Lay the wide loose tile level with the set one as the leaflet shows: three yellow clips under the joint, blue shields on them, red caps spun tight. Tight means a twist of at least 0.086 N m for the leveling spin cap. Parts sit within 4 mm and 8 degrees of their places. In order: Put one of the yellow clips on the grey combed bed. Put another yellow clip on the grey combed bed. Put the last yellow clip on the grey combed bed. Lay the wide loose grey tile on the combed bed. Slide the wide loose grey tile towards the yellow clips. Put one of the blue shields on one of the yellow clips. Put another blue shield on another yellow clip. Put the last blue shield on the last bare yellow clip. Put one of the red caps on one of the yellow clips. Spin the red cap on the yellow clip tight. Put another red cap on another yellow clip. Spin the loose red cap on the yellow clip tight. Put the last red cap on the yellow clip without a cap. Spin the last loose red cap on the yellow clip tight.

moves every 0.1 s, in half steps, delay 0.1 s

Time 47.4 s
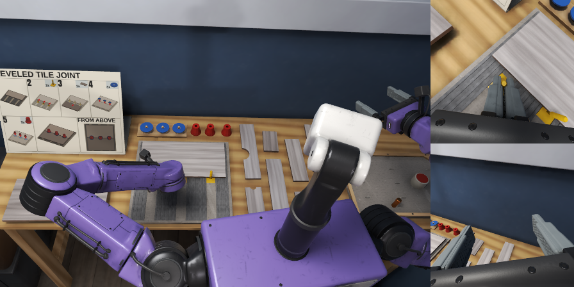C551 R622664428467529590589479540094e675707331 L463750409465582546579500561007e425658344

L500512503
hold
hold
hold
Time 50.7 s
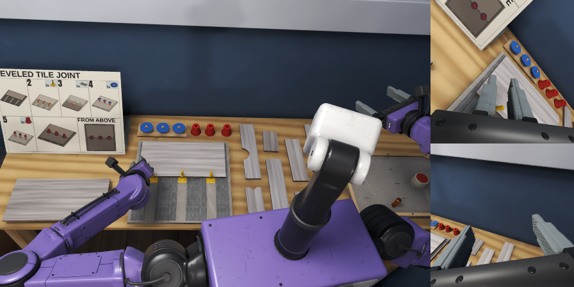C551 R622664428466529590589479540094e675707331 L452737417492551585577448538021e415684301

L442498392525504456500
L431500378521500454497
L421504371518496455500
L412508372515492455500
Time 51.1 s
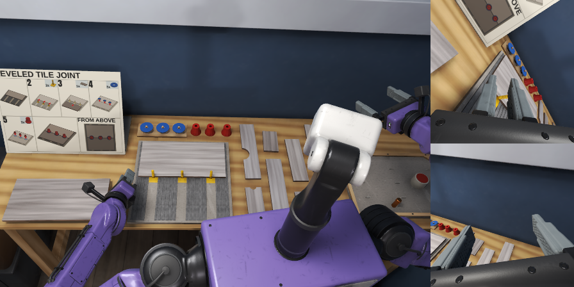C551 R622664428466529590589479540094e675707331 L444737402505539592563427528020e428694272

L404512375514488454500e548404435
L398516383515486455500
L389520393518484455500
L381524405522482456500
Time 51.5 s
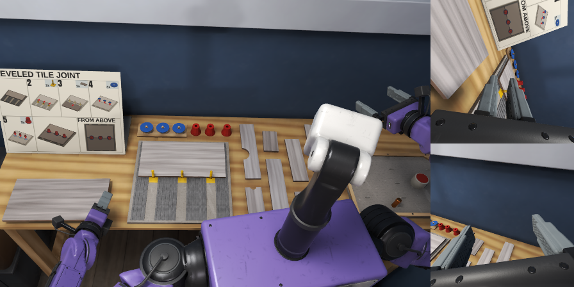C551 R622664428466529590589479540094e675707331 L430738383508530595542413524018e437680259

L371526420525482458500
L367526433528480461500
L365530445531480464500
L371536457533480465500
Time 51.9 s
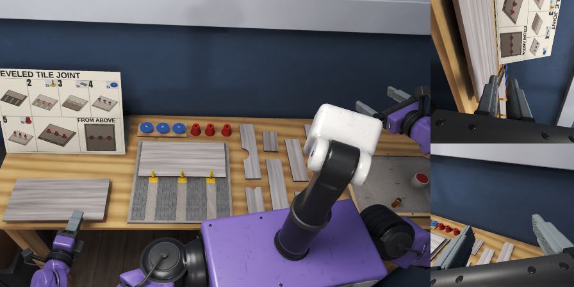C551 R622664428466529590589479540094e675707331 L411742370505517598519403516018e438679257

L393556477526484473500
L425572499518488482500
L458562509
hold
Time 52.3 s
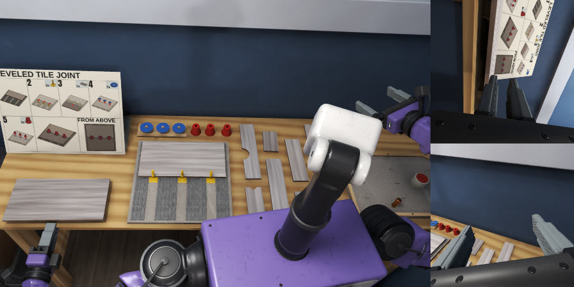C551 R622664428466529590589479540094e675707331 L394749365497502600502400502018e434690263

hold
hold
L500502500
hold
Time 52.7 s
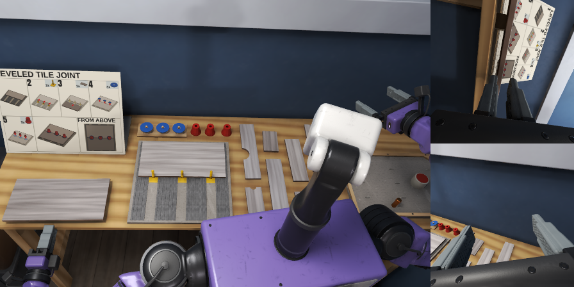C551 R622664428466529590589479540094e675707331 L391754366496500600500400500018e432694266

hold
L499500510501500498500
L500500521
L499500538
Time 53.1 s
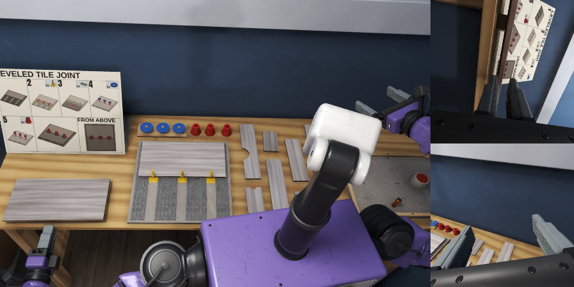C551 R622664428467529590589479540094e675707331 L391754366496500600500400500018e432694266

L499502550
L498502554
L498502551
L499504541
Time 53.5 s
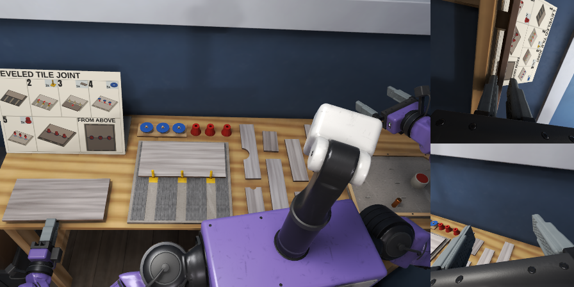C551 R622664428467529590589479540094e675707331 L391754372496499600500400499018e430696269

L498504533
L499504528
L498502527
L499502528
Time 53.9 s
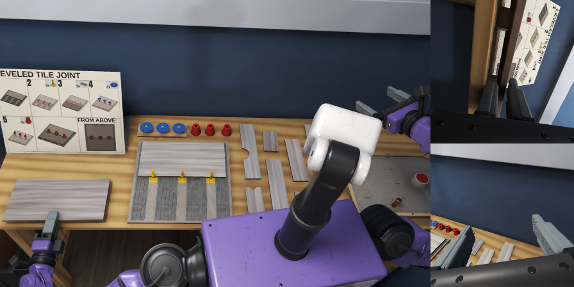C551 R622664428466529590589479540094e675707331 L391755378496499600500400499018e428698273

L498502527
L499502523
L498502517
hold
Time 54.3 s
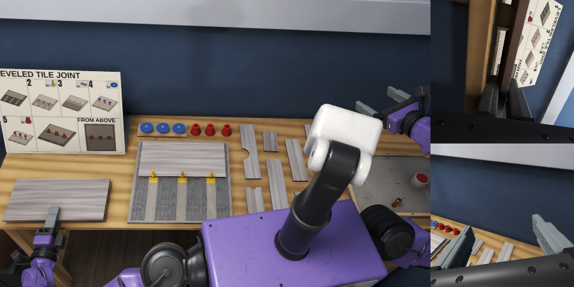C551 R622664428466529590589479540094e675707331 L391755382496500600500400500018e427698275

L499502507
hold
hold
hold
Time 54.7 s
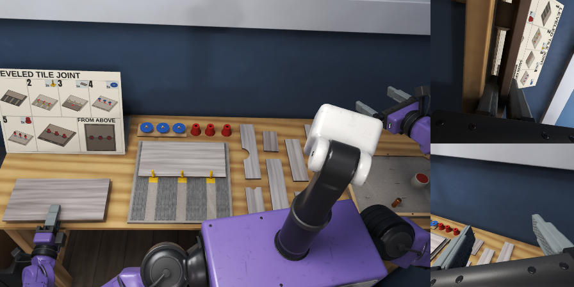C551 R622664428466529590589479540094e675707331 L391755383496500600500400500018e426699276

L499502502500500500482
hold
hold
hold
hold
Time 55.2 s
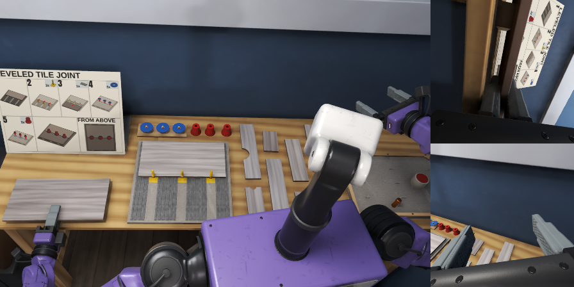C551 R622664428466529590589479540094e675707331 L391755384496500600500400500013e426699276

hold
L502484501
L507468501
L534454497
L566448494
L599452490
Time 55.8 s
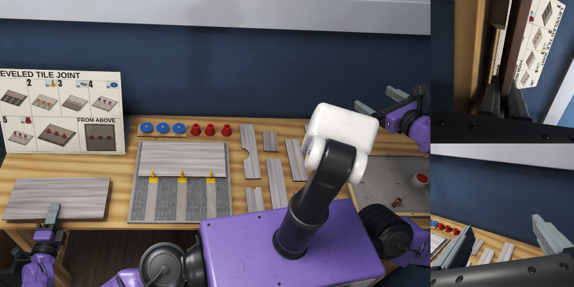C551 R621664429467529590589479540094e675707331 L392752384495503600499400503013e427696274

L618458488
L625466489
L628474489
L630478487
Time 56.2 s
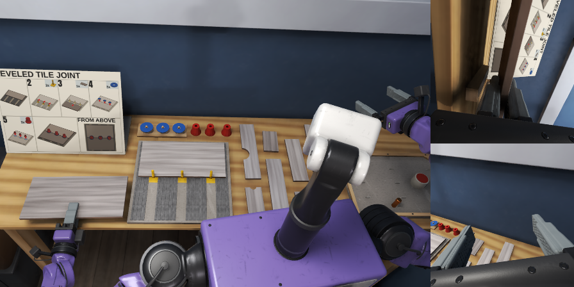C551 R622664428467529590589479540094e675707331 L409747382495502600500400502013e434695264

L631482486
L632484487
L631488489e535506475
L631490489506504500500e518498489
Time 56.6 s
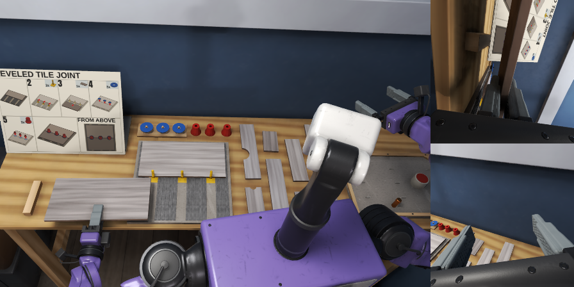C551 R622664428467529590589479540094e675707331 L429745380495502600500400502013e442697257

L631494489e497488500
L631498489e484488510
L631500489e483498514
L630504487e492516512
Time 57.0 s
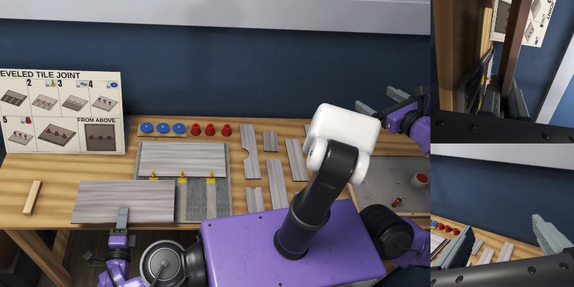C551 R622664428467529590589479540094e675707331 L449745378496501600500400501013e445696254

L630506487e493526515
L630510487e503542515
L630510487e497548521
L627514488e503558524
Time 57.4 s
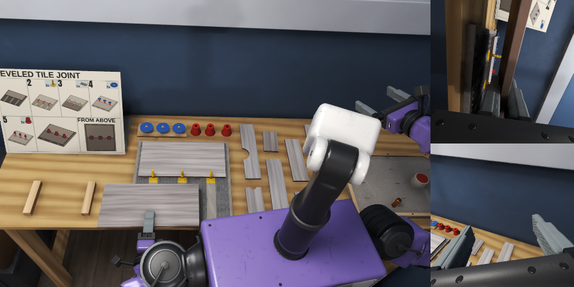C551 R622664428467529590589479540094e675707331 L468747376496501600500400501013e444699256

L618518488e503562527
L597526491e508560525
L570532492e506552526
L541526496e503536521
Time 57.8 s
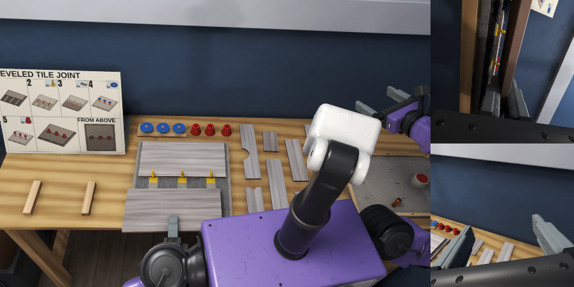C551 R622664428467529590589479540094e675707331 L485751374496501600500400501013e446708259

L521516497
L508504499
hold
hold
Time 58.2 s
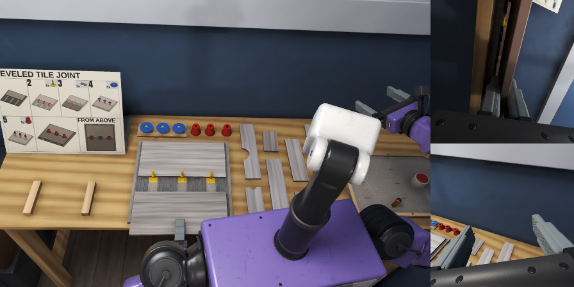C551 R622664428467529590589479540094e675707331 L489754374497502600500400502013e446712261

hold
L503502500504502501500
L504508498507502501500
L504512498
L503514497
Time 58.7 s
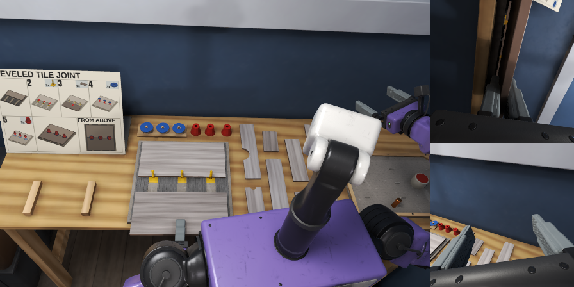C551 R622664428467529590589479540094e675707331 L489755374498501600500400501013e446712261

hold
L501506498500500500514
L501502498497500500509
L501500498
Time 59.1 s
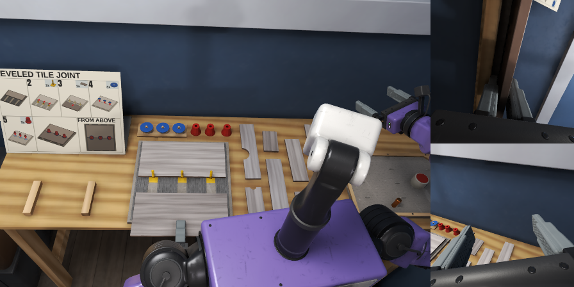C551 R622663428466529590589479540094e675707331 L490755374498498600500400498026e446714262

hold
hold
hold
hold
L500504482
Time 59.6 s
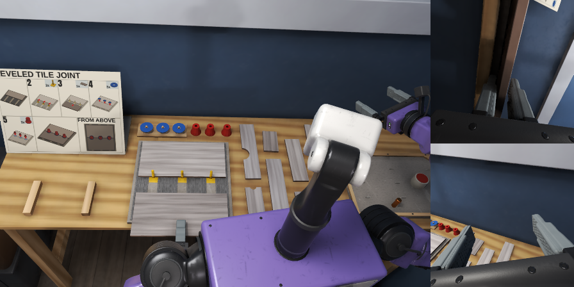C551 R622664428466529590589479540094e675707331 L490756373498499600500400499022e446713262

L502504464
L502504446
L501504438
L501498440
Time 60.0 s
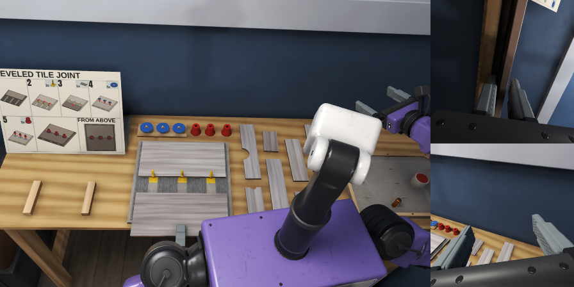C551 R622664428466529590589479540094e675707331 L490756369498500600500400500022e446711261

L502492449
L502482464
L500474482
L501476493
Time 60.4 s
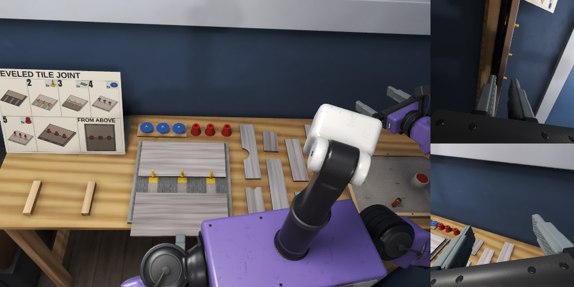C551 R622664428466529590589479540094e675707331 L490755361498500600500400500022e444705259

hold
L500494500
hold
hold
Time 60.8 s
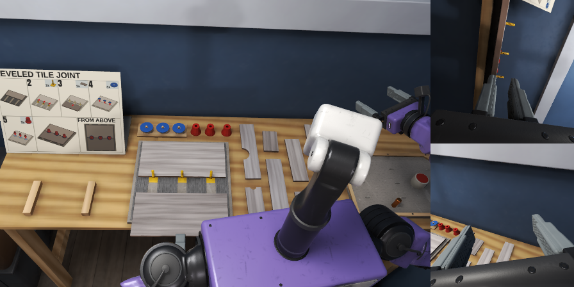C551 R622664428466529590589479540094e675707331 L490752360498500600500400500022e443702258

L499500510
L500500518
L498500533
L497498540
L496498547
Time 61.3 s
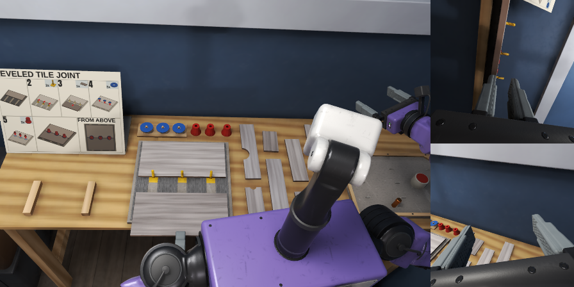C551 R622664428466529590589479540094e675707331 L490752363498500600500400500022e443704259

L496498554e507536517
L496500557
L496500557
L497500550
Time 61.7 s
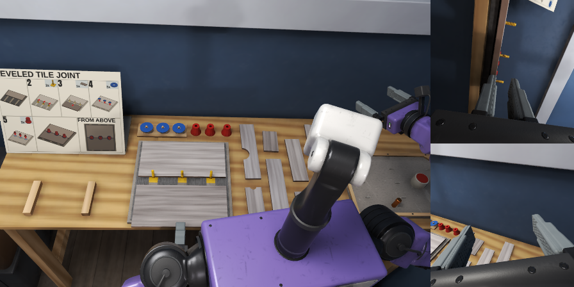C551 R622664428467529590589479540094e675707331 L489752371498500600500400500022e444709260

L498500543
L498500536e504526514
L499500528e497520516
L500500518e495514515
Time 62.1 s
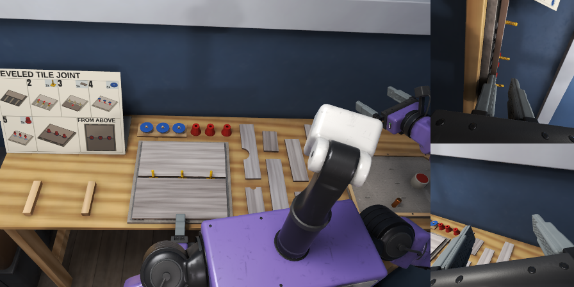C551 R622664428467529590589479540094e675707331 L489752377498500600500400500022e446714262

hold
hold
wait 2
L498492499
L495484493
